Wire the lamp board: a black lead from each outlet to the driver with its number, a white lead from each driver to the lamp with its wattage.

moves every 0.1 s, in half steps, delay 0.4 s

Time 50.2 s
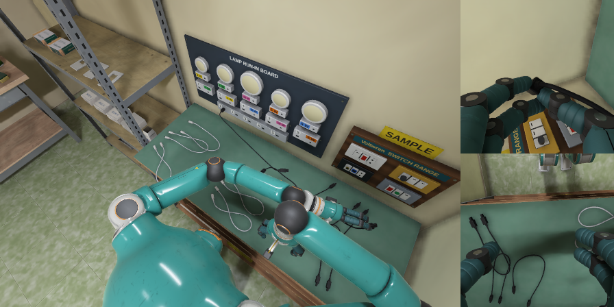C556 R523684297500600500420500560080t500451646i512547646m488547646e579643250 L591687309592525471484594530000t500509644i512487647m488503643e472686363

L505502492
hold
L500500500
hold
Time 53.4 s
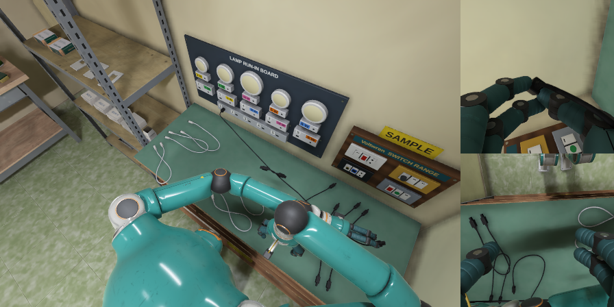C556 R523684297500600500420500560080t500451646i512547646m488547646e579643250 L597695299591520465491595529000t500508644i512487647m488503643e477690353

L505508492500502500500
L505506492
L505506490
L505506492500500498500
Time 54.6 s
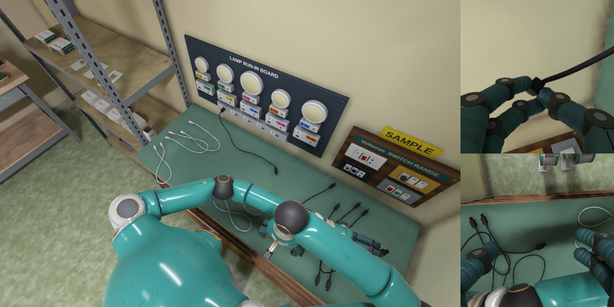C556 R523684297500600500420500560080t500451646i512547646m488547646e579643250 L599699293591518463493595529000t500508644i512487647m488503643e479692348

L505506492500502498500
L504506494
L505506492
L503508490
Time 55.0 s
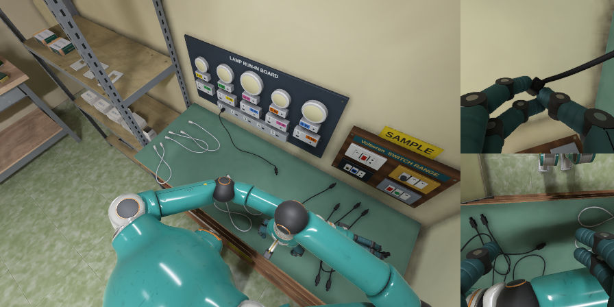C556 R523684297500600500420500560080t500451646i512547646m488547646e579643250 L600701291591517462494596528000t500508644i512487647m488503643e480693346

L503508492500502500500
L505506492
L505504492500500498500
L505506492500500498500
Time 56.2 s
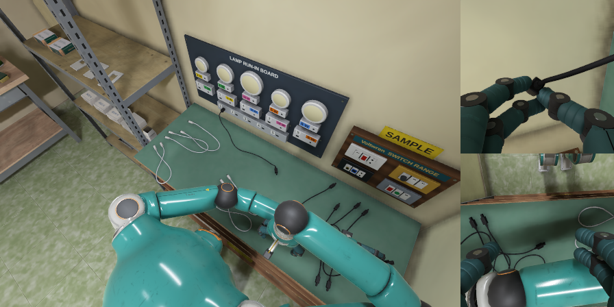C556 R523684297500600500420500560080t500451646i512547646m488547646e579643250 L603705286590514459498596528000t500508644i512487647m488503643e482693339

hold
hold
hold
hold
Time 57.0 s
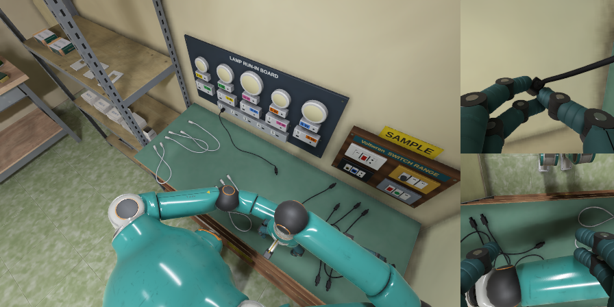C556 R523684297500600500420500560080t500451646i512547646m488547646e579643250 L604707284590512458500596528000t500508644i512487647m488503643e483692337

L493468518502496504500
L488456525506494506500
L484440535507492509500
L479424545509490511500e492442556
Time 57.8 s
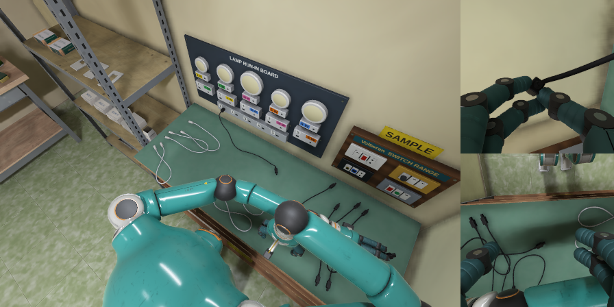C556 R523684297500600500420500560080t500451646i512547646m488547646e579643250 L600692293591521464491594533000t500508644i512487647m488503643e481684349

L462418560509490511500
L460422561509490511500
L458424563511490509500
L456426563511490509500
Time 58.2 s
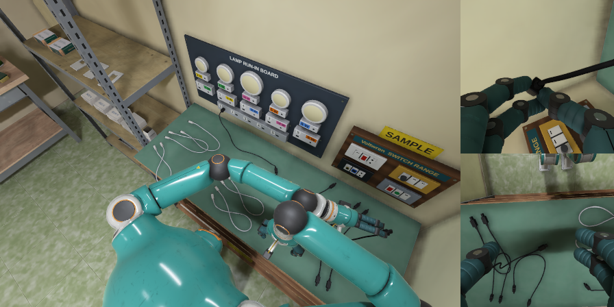C556 R523684297500600500420501560080t500451646i512547646m488547646e579643250 L593674306591530473481590538000t500508644i512487647m488503643e476668360

L451428567511488511500
L449432567511488511500e456438527
L447436567511490509500e454440525
L447438569511490509500
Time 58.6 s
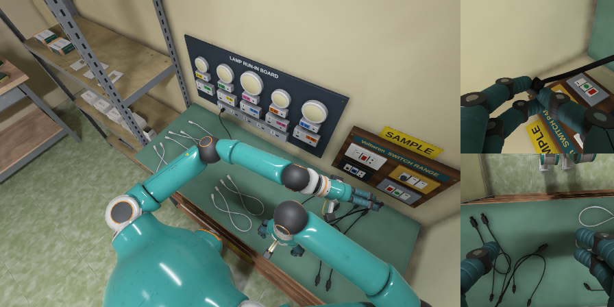C556 R523684297500600500420500560080t500451646i512547646m488547646e579643250 L584657320591539483472585544000t500508644i512487647m488503643e469654368

L445442570511490509500
L441446570513490509500
L439450572513490509500
L437452572513488509500
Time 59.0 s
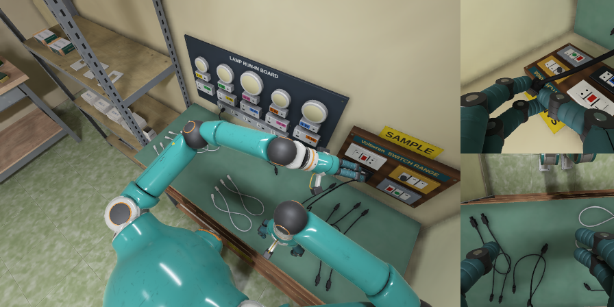C556 R523684297500600500420500560080t500451646i512547646m488547646e579643250 L572643336589546494462579549000t500508644i512487647m488503643e459641374

L435458572515488511500
L435462572515490511500e445468512
L433468574515490511500
L429472575515490509500
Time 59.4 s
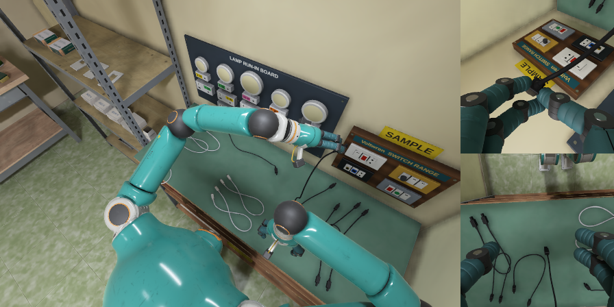C556 R523684297500600500420500560080t500451646i512547646m488547646e579643250 L559632352585552506453571553000t500508644i512487647m488503643e448634378

L429476573515490509500
L429482575517490511500
L427486573519492511500
L425492573519492511500e439492512
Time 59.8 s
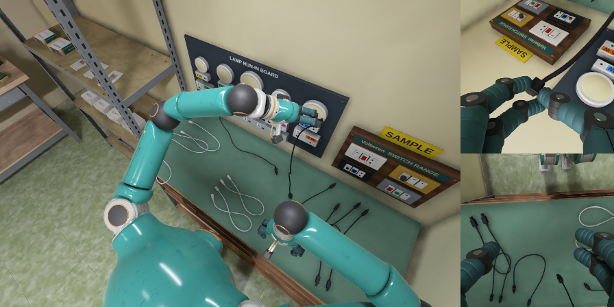C556 R523684297500600500420500560080t500451646i512547646m488547646e579643250 L544624369580556519444560557000t500508644i512487647m488503643e436629382

L425498573519490511500
L423502573519490513500
L425510573519492513500
L425514571519492513500
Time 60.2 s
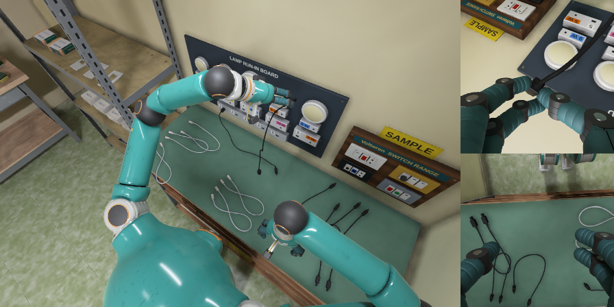C556 R523684297500600500420500560080t500451646i512547646m488547646e579643250 L527621385574559532436547561000t500508644i512487647m488503643e424627385

L425518571519492513500
L425522569521494513500e434512504
L425530569521494515500
L425534567521494515500
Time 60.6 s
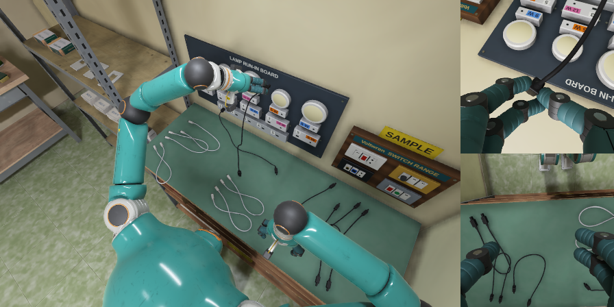C556 R523684297500600500420500560080t500451646i512547646m488547646e579643250 L510623402566559546428532562000t500508644i512487647m488503643e410629388

L427540565521494515500
L430544563521494517500
L430548561521494517500
L432554562523494520500
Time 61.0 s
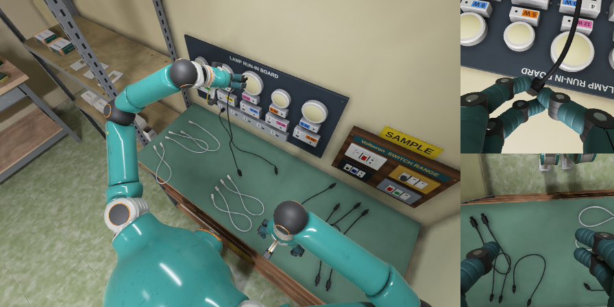C556 R523684297500600500420500560080t500451646i512547646m488547646e579643250 L494629418558558558423513563000t500508644i512486647m488503643e395633389

L434558560523494520500
L436562558521494519500e445520484
L438566554521494519500e449518483
L440568552523494520500e457516483
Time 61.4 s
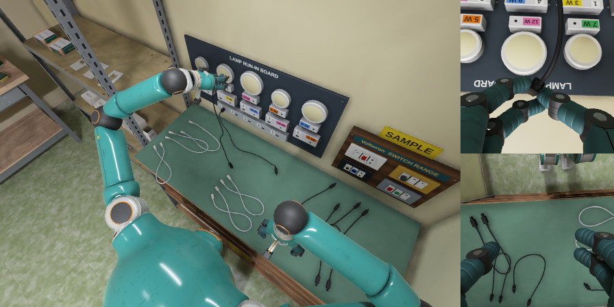C556 R523684297500600500420500560080t500451646i512547646m488547646e579643250 L478640432547554570420493560000t500508644i512486647m488503643e382639387

L444572552523494522500
L446574550521494521500
R500500500 L451582549520492523500
L453584547522492526500
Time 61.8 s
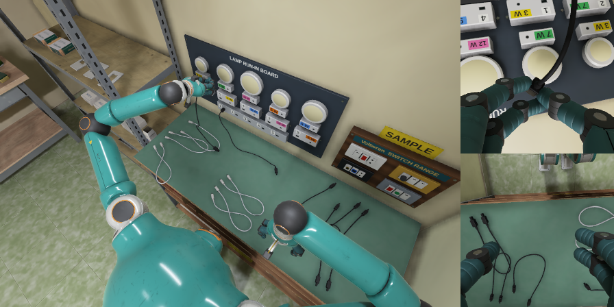C556 R523684297500600500420500560080t500451646i512547646m488547646e579643250 L464654445537547580421471553000t500508644i512486647m488503643e371644384

L457586545522492526500
L461588543524492526500
L467588542524492528500
L473584538524490528500
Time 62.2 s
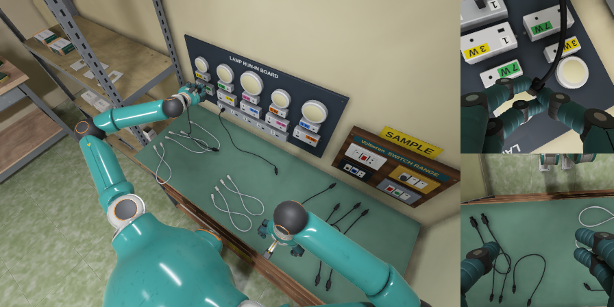C556 R523684297500600500420501560080t500451646i512547646m488547646e578643250 L452672456525538589425449543000t500508644i512486647m488503643e366648383

L480578535524488528500e532538526
L488570531522490526500
L496548528519492521500
L499532522515492517500
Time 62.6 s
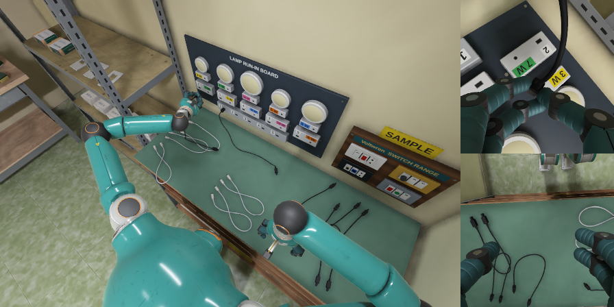C556 R523684297501600500420501560080t500451646i512547646m488547646e578643250 L444691466512525596436428527000t500508644i512486647m488503643e369656386

L501516512509494511500
L502506504
hold
hold
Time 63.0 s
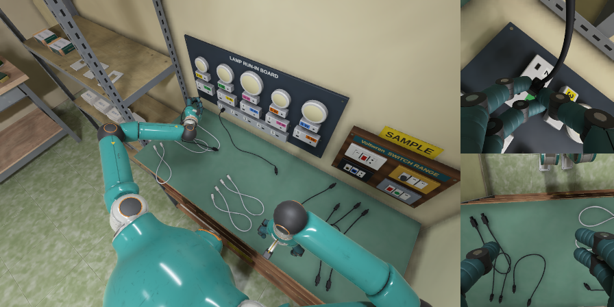C556 R523684297501600500420501560080t500451646i512547646m488547646e579643250 L442702472502512599447416511000t500508644i512486647m488503643e377664391

L491500521496500498500
L481500545494502498500
L480500555494502498500
L484500555494500500500
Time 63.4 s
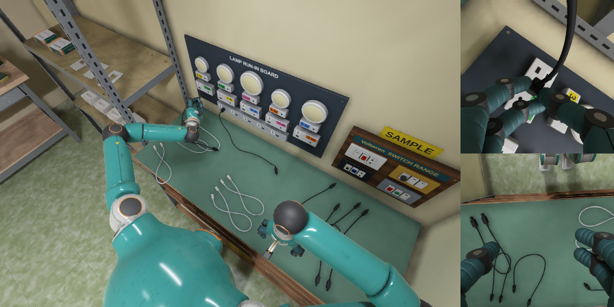C556 R523684297501600500420501560080t500451646i512547646m488547646e579643250 L443703472501511599449415510000t500508644i512486647m488503643e378665392

L493500546496500500500
L502500534
L504500524498500498500
L505498516
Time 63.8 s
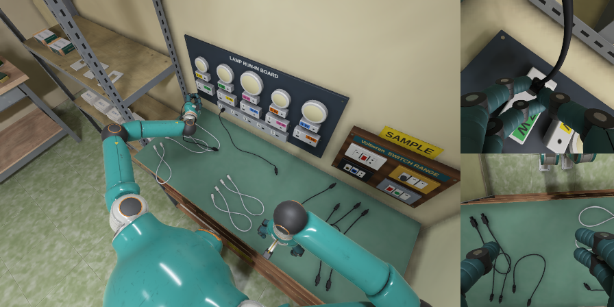C556 R523684297501600500420501560080t500451646i512547646m488547646e579643250 L439703484501515599448416513000t500508644i512486647m488503643e378665392

L505498508
hold
hold
hold
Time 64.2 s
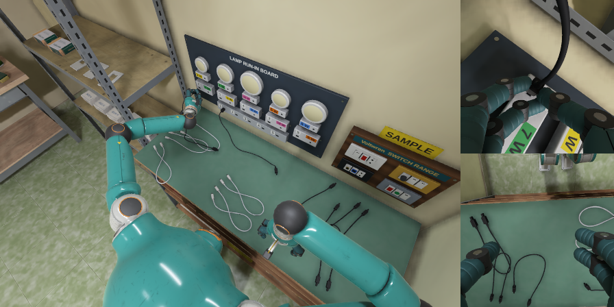C556 R523684297501600500420501560080t500451646i512547646m488547646e579643250 L439703489502516599447417515000t500508644i512486647m488503643e380666393

hold
L500500502
L500498504
L502498504
L506500504
L508500507
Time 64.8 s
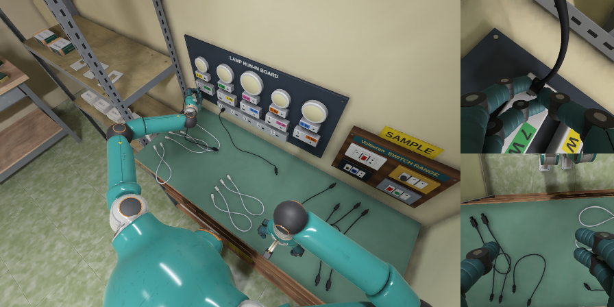C556 R523684297501600500420501560080t500451646i512547646m488547646e579643250 L440703490502516599447417515000t500508644i512486647m488503643e381666393

L507500509
L506500506
L508500507
L508500507
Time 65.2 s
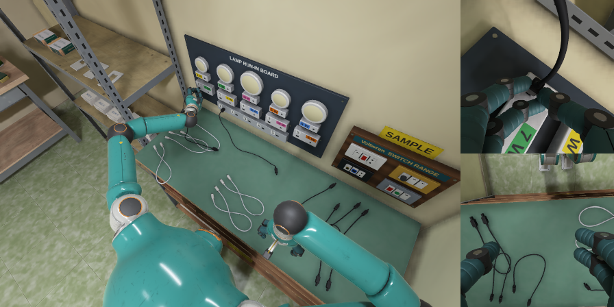C556 R523684297501600500420501560080t500451646i512547646m488547646e579643250 L441703491502516599447417515000t500508644i512486647m488503643e382666393

L506500506500500500500
hold
hold
L504500506
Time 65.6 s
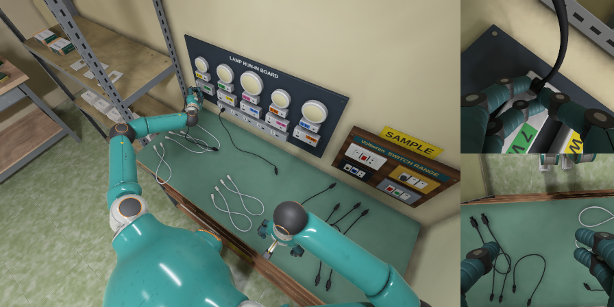C556 R523684297501600500420501560080t500451646i512547646m488547646e579643250 L442703492501516599447417515000t500508643i512486647m488503643e383667394

L505500508
L507500509
L509500509
L509500511
L509500511
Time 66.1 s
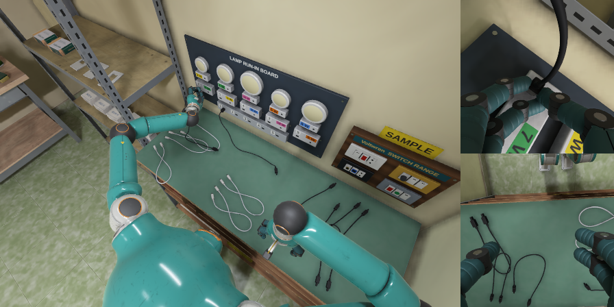C556 R523684297501600500420501560080t500451646i512547646m488547646e579643250 L442703492501517599447417515000t500508643i512486647m488503643e384667394

L509500511
hold
hold
L509500513
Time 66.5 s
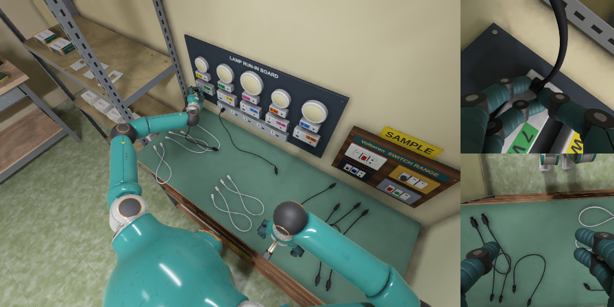C556 R523684297501600500420501560080t500451646i512547646m488547646e579643250 L442703492501517599447417514000t500508643i512487647m488503643e384667394

L511500515
hold
hold
L509500509
hold
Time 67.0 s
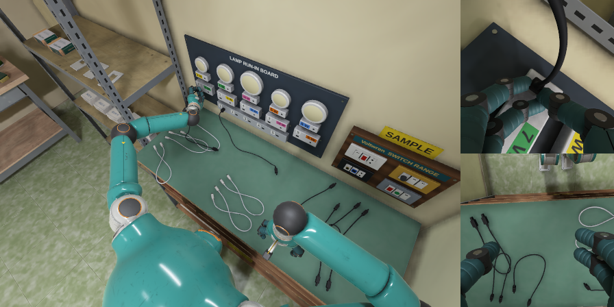C556 R523684297501600500420501560080t500451646i512547646m488547646e579643250 L443703493501517599447417515000t500508643i512487647m488503643e385667394

L511500511
hold
L513500511
L511500509
L504500502
L498500498t500487494i500514495m500506497e494490498
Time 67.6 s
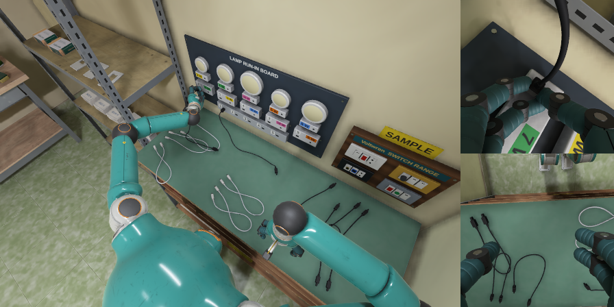C556 R523684297501600500420501560080t500451646i512547646m488547646e579643250 L443703493500517599447417514000t500508643i512487647m488503643e385668394

L498502498t500495498i500505498m500502499
Lt500501500i500499500m500499500
Lt500502500i500498500m500498500
R500500500 Lt500503500i500497500m500497500
L500500500t500504499i500496499m500496500
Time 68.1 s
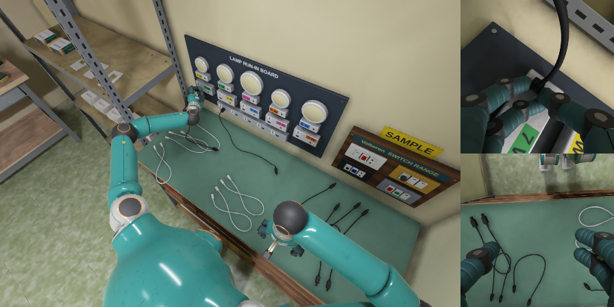C556 R523684297501600500420501560080t500451646i512547646m488547646e578642250 L442703493501516599447417515000t500508644i512486647m488503643e385666394

Lt500508501i500495500m500487502
Lt500509502i500499500m500485503
Lt500504502i500501500m500485503
hold
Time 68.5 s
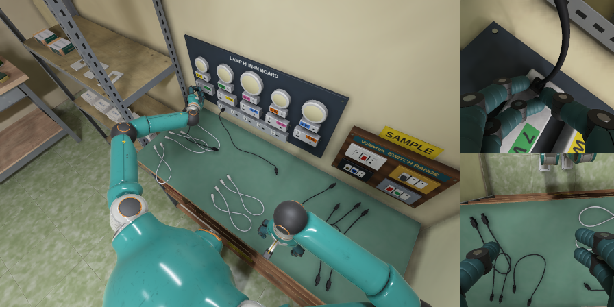C556 R523684297500600500420501560080t500451646i512547646m488547646e578643250 L442703493502516599447417515004t500512644i512483647m488500643e385666394

L500500498t500503500i500498500m500491501
L501498492i500497500m500491501
L501496484m500491501
L500492474m500496501
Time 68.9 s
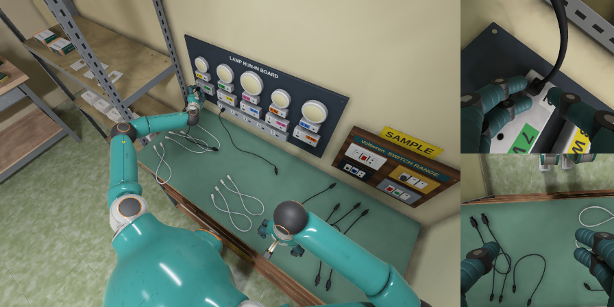C556 R523684297501600500420501560080t500451646i512547646m488547646e578643250 L442703493501516599447417515018t500519646i512482647m488486646e384666394

L498488466m500501500
L495480456
L492470447
L490456439
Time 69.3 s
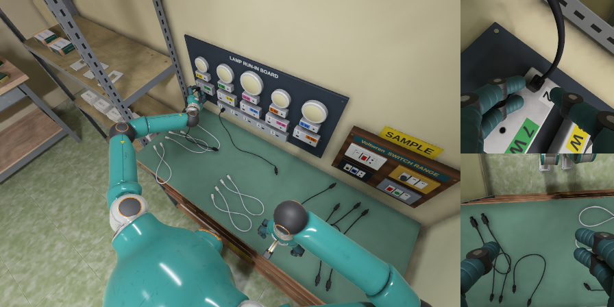C556 R523684297500600500420501560080t500451646i512547646m488547646e578643250 L442702489502516599447417515027t500522645i512479647m488477647e382665393

L486446435
L484440439
L486440445
L487446457
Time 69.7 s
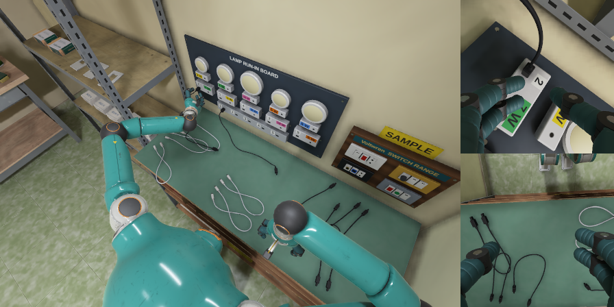C556 R523684297500600500420501560080t500451646i512547646m488547646e578643250 L441695478502516599447417515026t500522645i512479647m488479647e375660390

L488458469
L493476485
hold
hold
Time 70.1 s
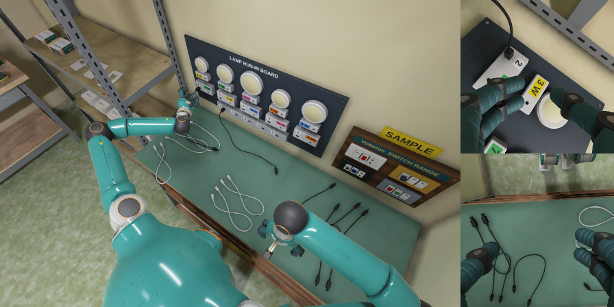C556 R523684297500600500420501560080t500451646i512547646m488547646e578643250 L437683465502516599447417515026t500522645i512479647m488479647e367654385

hold
hold
L495504484500502494500
L494510470499506488500
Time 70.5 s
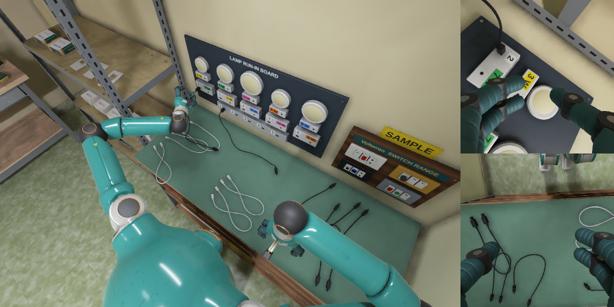C556 R523684297500600500420501560080t500451646i512547646m488547646e578643250 L436679464502516599447417515026t500522645i512479647m488479647e366652384

L508516470497514482500
L527524480498518476500
L543532487496518470500
L551538491492520469500
L551542493488520471500
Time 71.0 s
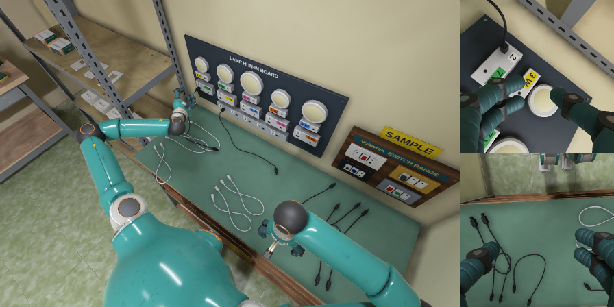C556 R523684297501600500420501560080t500451646i512547646m488547646e578643250 L436681460506517598442420517026t500522645i512479647m488479647e362652381

L551544493486520471500
L547546493482520473500
L539546491480520477500e506504502
L531546488477520478500
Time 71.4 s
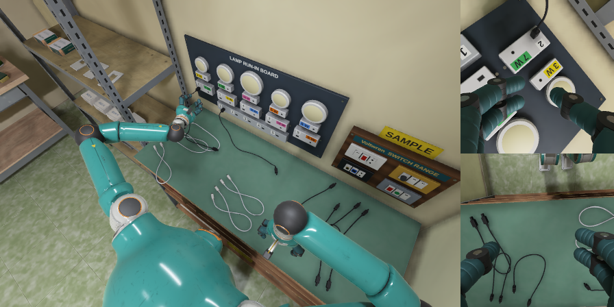C556 R523684297500600500420501560080t500451646i512547646m488547646e578643250 L446688457524518595429436530026t500522645i512479647m488479647e363654383

L525544486475522482500
L517546483473522486500
L511544483471522488500
L505542480471524490500
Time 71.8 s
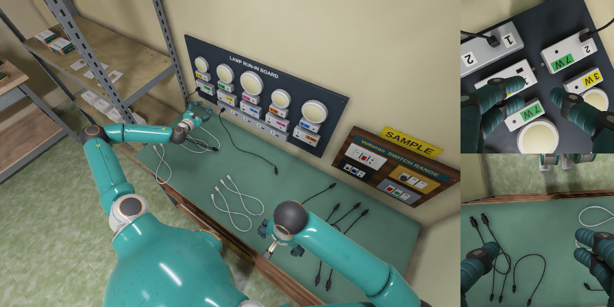C556 R523684297500600500420501560080t500451646i512547646m488547646e579643250 L456699454542525588424456548026t500522645i512479647m488479647e365656384

L499540478470524492500
L496540478470524494500
L492540477472524496500
L488540475472526498500
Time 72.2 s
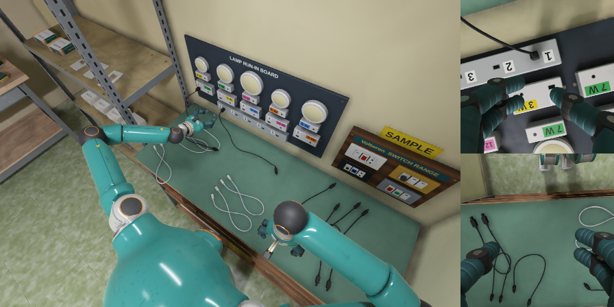C556 R523684297501600500420501560080t500451646i512547646m488547646e579643250 L460709450558536573430477568026t500522645i512479647m488479647e362656382

L486540475472526498500
L486536477472526496500
L484536477472526498500
L480536477472526500500
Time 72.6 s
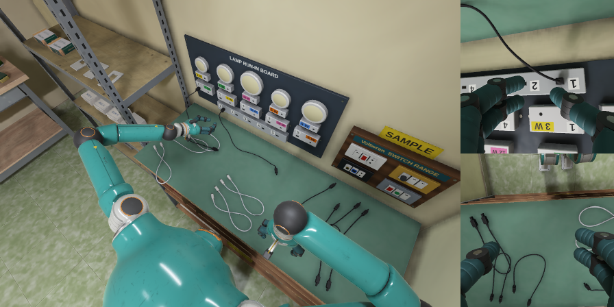C556 R523684297501600500420501560080t500451646i512547646m488547646e579643250 L459718445571547552443496582026t500522645i512479647m488479647e360655380

L478538476472528502500
L479538479474528502500
L483536483474526502500
L491532491478522502500
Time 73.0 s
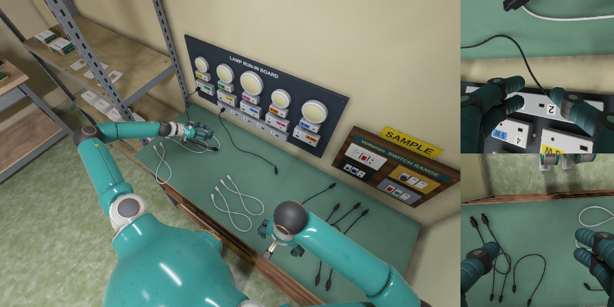C556 R523684297501600500420501560080t500451646i512547646m488547646e579643250 L456726439580554526461515591026t500522645i512479647m488479647e363653382

L496528498484518501500
L500516500490510501500
hold
L500500500
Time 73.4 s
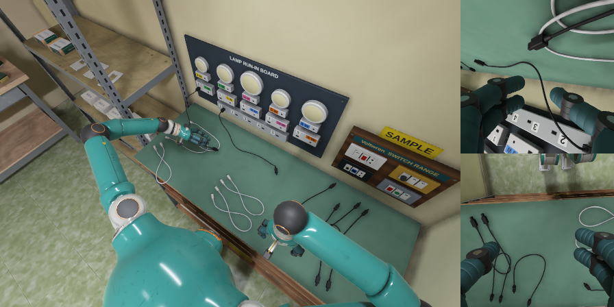C556 R523684297501600500420501560080t500451646i512547646m488547646e579643250 L451734434582558499478533592026t500522645i512479647m488479647e369657386

hold
L502502500t500499500i500501500m500501500
L516514499500502500500
L528528496t500500501
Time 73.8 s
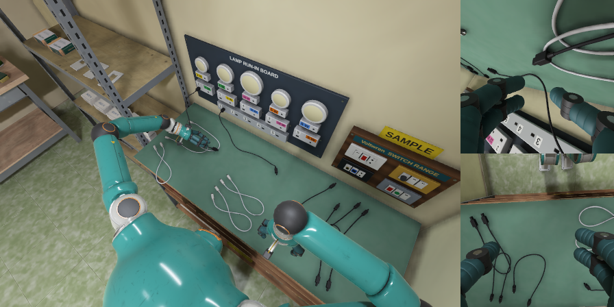C556 R523684297501600500420501560080t500451646i512547646m488547646e578643250 L451737434581558490484538591026t500522645i512479647m488479647e372659388

L530536496t500496499i500504499m500503499
L526538498t500498500i500502500m500502500
L518534497502502500500t500496499i500504499m500503499
L510526499t500501500i500499500m500499500
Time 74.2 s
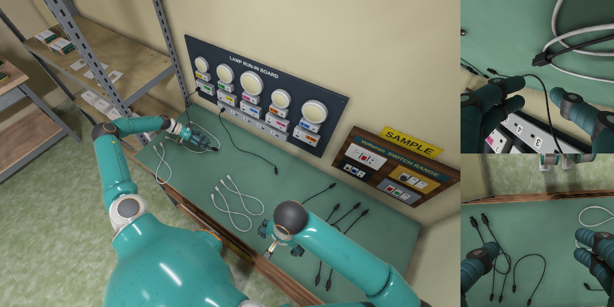C556 R523684297501600500420501560080t500451646i512547646m488547646e579643250 L454739434581558489485538591025t500521645i512480647m488480647e374661390

L504518500t500501500i500499500m500500501
L502514500m500500501
hold
L500502500
